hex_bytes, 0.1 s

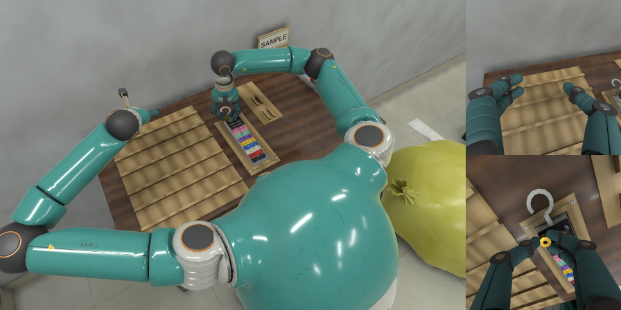R -43 751 676, 0 100 0, 100 0 7, 7, tips 0 -12 145, 12 12 146, -12 12 146. L -306 626 580, -18 65 74, 97 0 25, 63, tips 0 41 146, 12 -40 147, -12 -40 146. Base. Camera 811, -2 83 56, 100 3 0

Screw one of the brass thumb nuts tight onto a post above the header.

80A7FE7FD7F8807AD1FFF8008008008008008008008008008008008008008008007ED800800800800800800800800800800800800
